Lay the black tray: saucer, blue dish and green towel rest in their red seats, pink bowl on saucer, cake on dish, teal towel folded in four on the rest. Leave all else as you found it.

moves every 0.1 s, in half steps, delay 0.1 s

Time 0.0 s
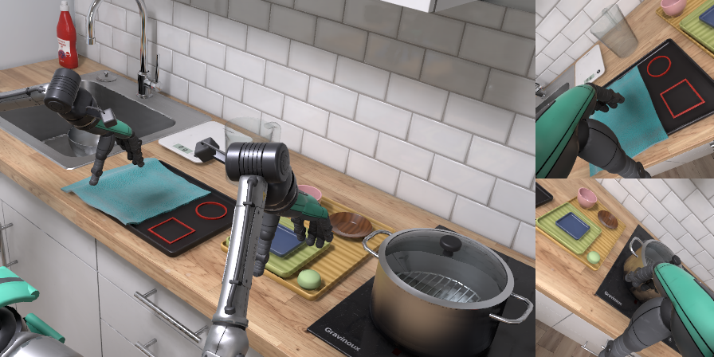C529 R518636445501600500561500579096t515488623i521606624m504606625r487607622l472604602e490644364 L437657536500600499439500421096t515512623i521394624m504394625r487393622l472396602e345639539

hold
B502500503
B509501511
B518502521
B526503531
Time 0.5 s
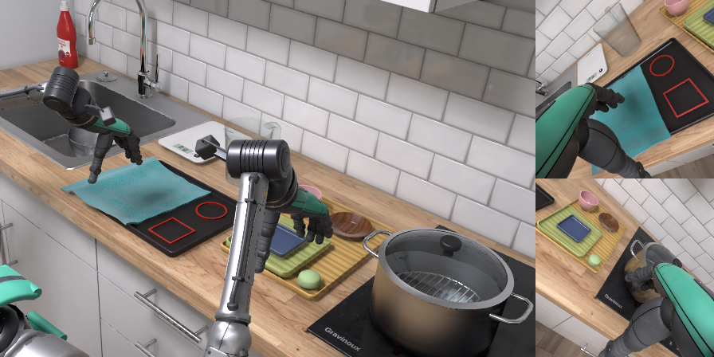C529 R519636454501600500558499581096t515488623i521606624m504606625r487607622l472604602e493644371 L434656542500600500442500418096t515512623i521394624m504394625r487393622l472396602e343639541

B531504538
L501502504 B534505542
B535505542
B532505540
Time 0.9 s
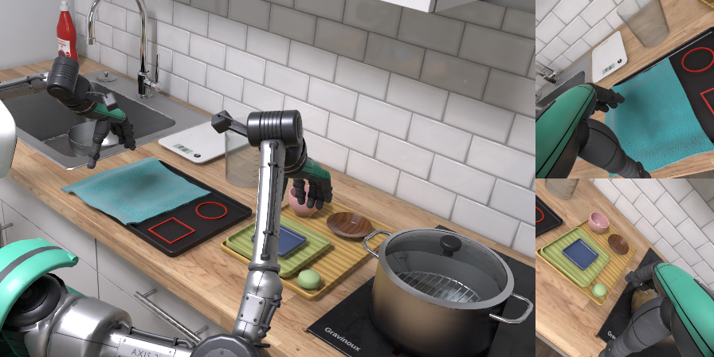C529 R521636484501600500548500587096t515488623i521606624m504606625r487607622l472604602e504644396 L427657561500600500452500412096t515512623i521394624m504394625r487393622l472396602e336639549

B527504534
B520503525
B512501513
hold
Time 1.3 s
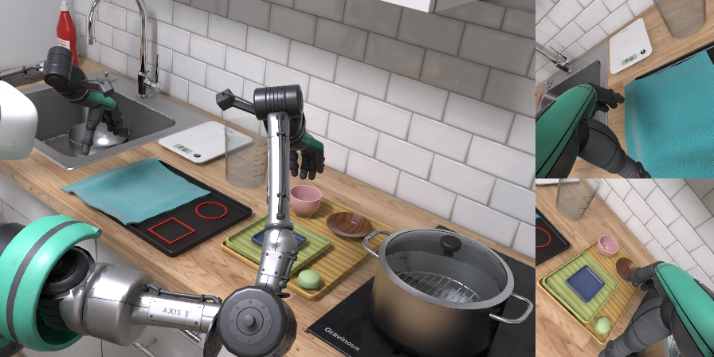C529 R520636499501600500543500590096t515488623i521606624m504606625r487607622l472604602e510644414 L422657571500600499457499410096t515512623i521394624m504394625r487393622l472396602e331639554

hold
hold
hold
R499500503
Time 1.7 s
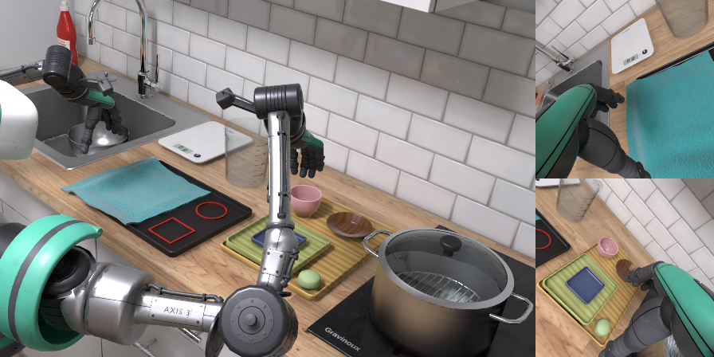C529 R520636498501600500543500590096t515488623i521606624m504606625r487607622l472604602e510644414 L421657570500600500457500409096t515512623i521394624m504394625r487393622l472396602e331639554

hold
hold
hold
hold
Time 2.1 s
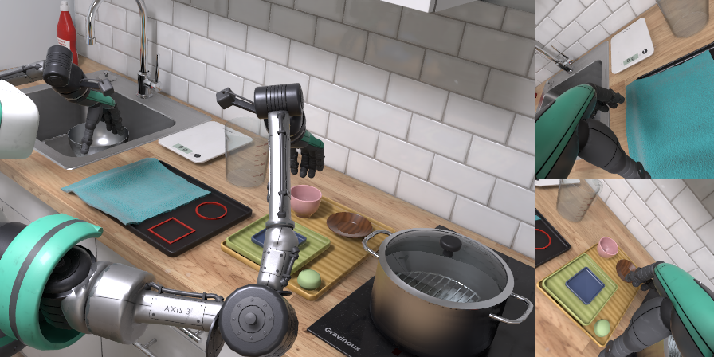C529 R520636498501600500543500590096t515488623i521606624m504606625r487607622l472604602e510644414 L422657570500600500457500410096t515512623i521394624m504394625r487393622l472396602e331639554

Li501500500r500511501l500502501
Li502500500m501500500r500542494l502524507
Lm502500500r502564467l506554496
Li502500500r503553447l507562468
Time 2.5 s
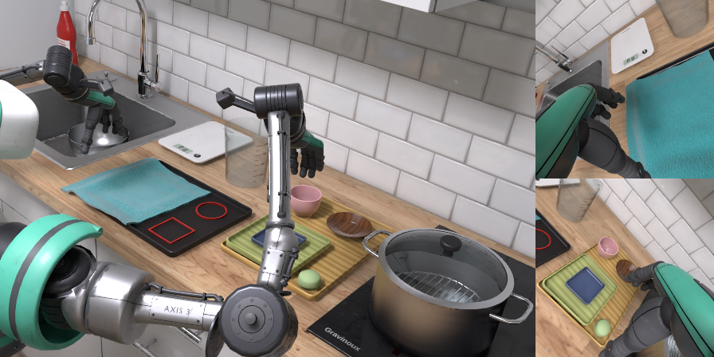C529 R520636498501600500543500590096t515488623i521606624m504606625r487607622l472604602e510644414 L422657570500600500457500410096t515512623i523395624m505394625r488435615l474421609e331639554

Lr502525452l504540454
Lr501504475l502513464
hold
Lr500500498
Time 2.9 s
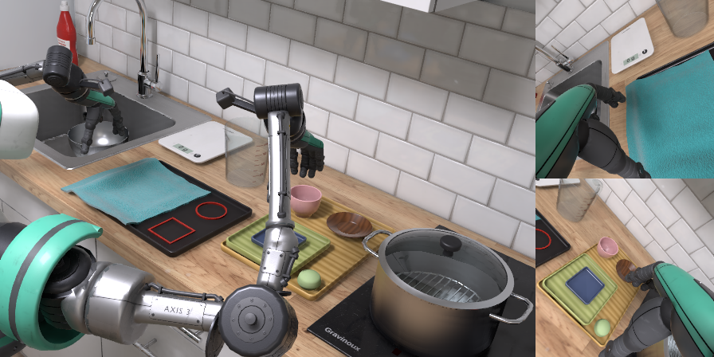C529 R520636498501600500543500590096t515488623i521606624m504606625r487607622l472604602e510644414 L422657570500600500457500409096t515512623i524395624m506394625r490460568l478461564e331639554

Lr500500498l501500498
Ri501500500r500489501l500498501
Ri502500500m501500500r500458494l502476507 Ll500500498
Rm502500500r502436467l506446496 Ll500500498
Ri502500500m502500500r503447447l507438468
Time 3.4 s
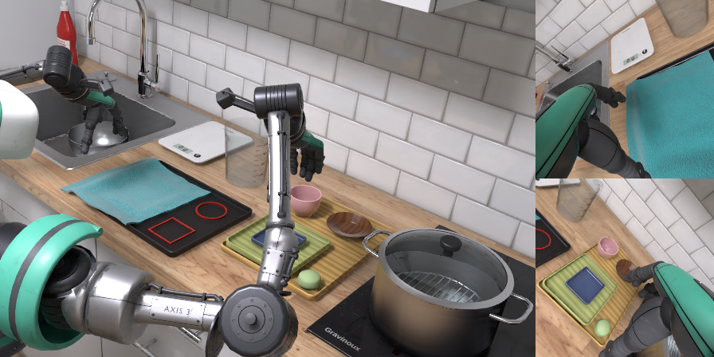C529 R520636498501600500543500590096t515488623i523605624m505606625r488552605l476565606e510644414 L422657570500600500457500410096t515512623i524395624m506394625r490460566l479461561e331639554

Rr502475452l504460454 Ll500500498
Rl502487464
hold
Ri500498501r500500498l501500494 Li500502501
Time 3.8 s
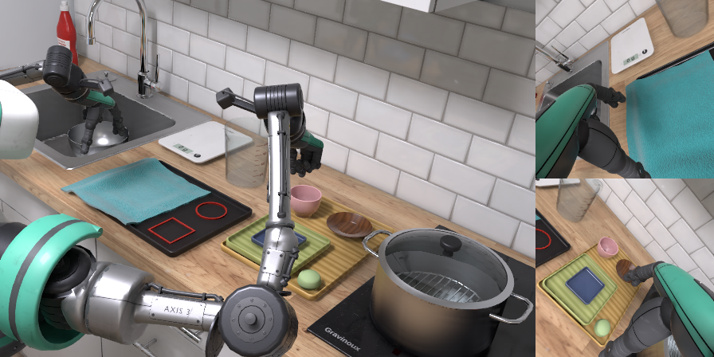C529 R520636498501600500543500590096t515488623i524605624m506606625r490540567l478539564e510644414 L422657570500600500457500410096t515512623i524395624m506394625r490460566l478461559e331639554

R488504508t500506501i500491501m500494500 L499500503500502500500t500494501i500509501m500506500
R473510521500502500500t500511501i500486501m500488500 L498502508500504500500t500489501i500514501m500512500
R454518539500506500500t500511501i500488500m500488500 L496502515500506500500t500489501i500512500m500512500
R438524554500508500500t500512500i500490499m500488500 L494502519500508500500t500488500i500510499m500512500
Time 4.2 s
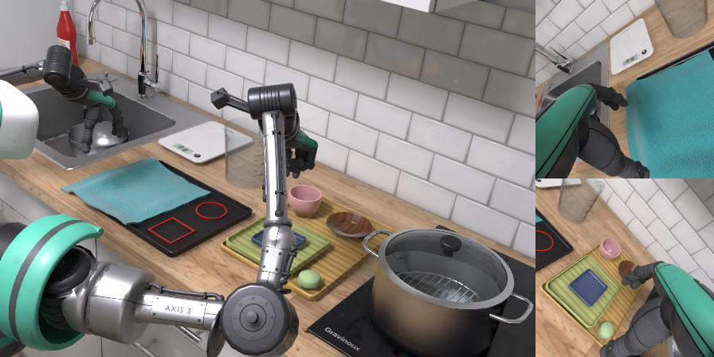C529 R516638502501600500545500589082t515497624i524592626m506596625r490540567l479539560e511644416 L421657572500600500455500411082t515503624i524408626m506404625r490460566l478461559e330640554

R426530562500508500500t500513500i500489500m500488500 L491504523500510500500t500487500i500511500m500512500
R421532566500508500500t500513500i500488500m500488500 L492504527500512500500t500487500i500512500m500512500
R421532566500508500500t500513500i500494500m500488500 L491504530500514500500t500487500i500506500m500512500
R421532566500510500500t500505500i500495500m500495500 L491504533502516499500t500495500i500505500m500505500
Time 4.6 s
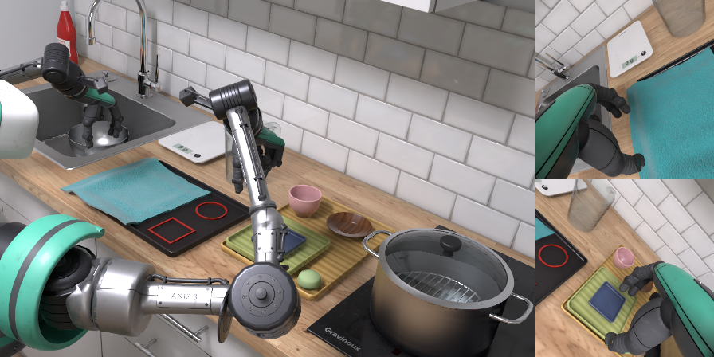C529 R501644515501600500550500587054t515512624i524580625m506582625r490540567l479539560e512642427 L420658577500600500448500415054t515488624i524420625m506418625r490460566l478461559e327642554

R421532566500510500500t500503500i500497500m500495500e501484577 L488506535502516499500t500497500i500503500m500505500
R419532565500508500500t500503500m500497500e495482581 L489506537500516500500t500497500
R419532565501508502500t500509499i500496500m500494499r500500498l500501498e490482582 L490506536499516498500t500491499i500504500m500506499r500499499
R421532566501508502500t500501500i500499500m500499500r500500499l500500499 L491504533499516498500t500499500i500501500m500501500r500499500
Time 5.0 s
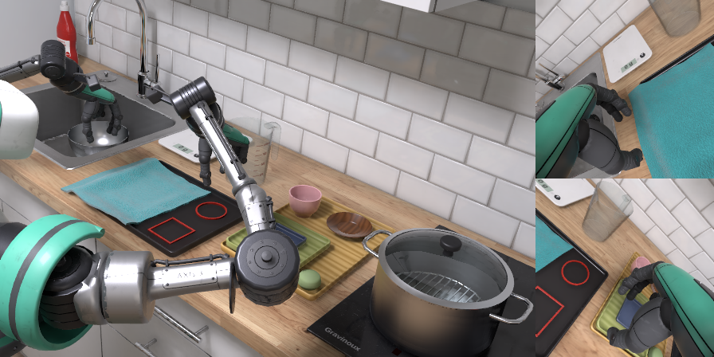C529 R485651529501600500556500583044t515517624i524577625m506576625r490540566l479539560e512639443 L418659584500600500439500421044t515483624i524423625m506423625r490460566l478461559e324644553

R423532565500510500500t500507499i500495499m500496499l500500499 L490504531500514500500t500493499i500505499m500504499
R421532566500510500500t500497500i500501500m500501500r500500501l500500501 L490504528502512499500t500503500i500499500m500499500r500500501
R422530563500508500500 L492504524502510499500
R425530561502508499500 L494502519500510500500
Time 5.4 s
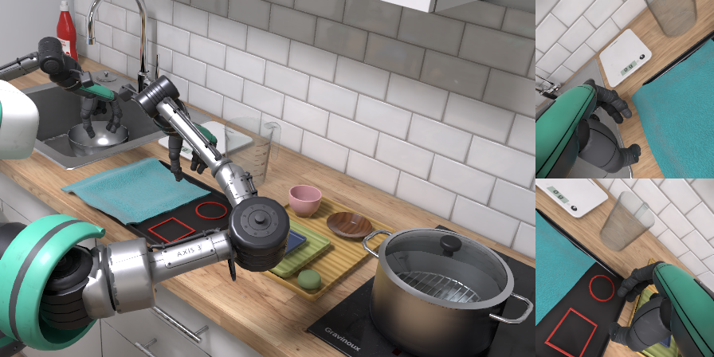C529 R469657542500600499561500579041t515519624i524575625m506575625r490540566l478539560e507637462 L416660590501600500432500427041t515481624i524425625m506425625r490460566l478461559e323646553

R439524549502506499500 L497500514500508500500
R457518537501506502500 L498500511
R476510521e482494527 L499500506500502500500
R488504508 L498500501
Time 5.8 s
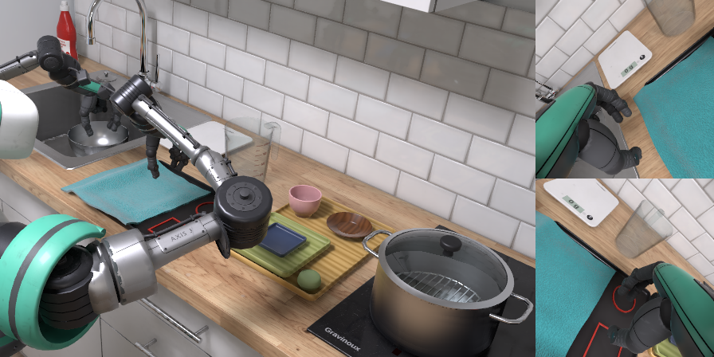C529 R460661551500600499564500577044t515517624i524576625m506576625r490540566l478539560e501637473 L415660593501600500429500430044t515483624i524424625m506424625r490460566l478461559e323646553

R497500499502500499500
hold
hold
R500520507 L506524501
